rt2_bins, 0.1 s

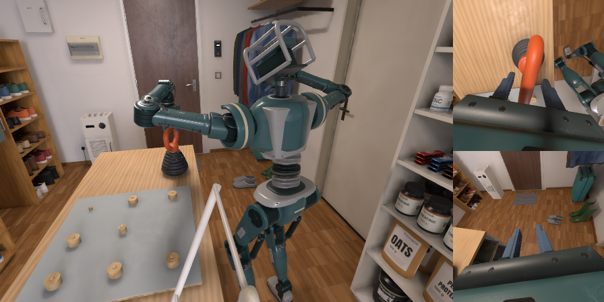R 444 -311 374, 82 1 -57, 0 -100 -1, 30. L 427 346 248, -1 0 -100, -68 -74 1, 55. Base. Camera -662 685 632, 77 -48 -42, -53 -85 -1

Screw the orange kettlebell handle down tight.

0 128 128 128 128 128 128 186 123 127 137 128 128 128 126 128 128 128
